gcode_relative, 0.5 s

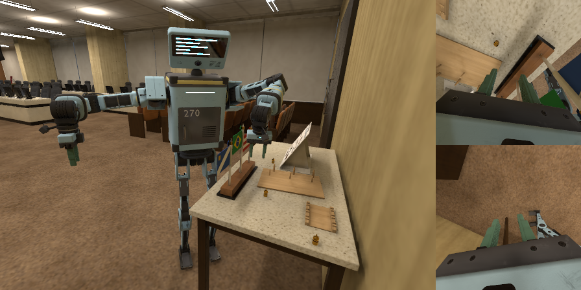R 356 -599 239, 0 0 -100, -100 -4 0, 38. L 472 181 224, -17 8 -98, -45 -89 0, 48. Base. Camera 1283 -308 568, -90 32 -31, 33 94 2

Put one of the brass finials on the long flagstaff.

T2 G91 G1 X18.5 Y36.4 Z-114.7 A-3.8 B-7.8 C9.5 S47.5
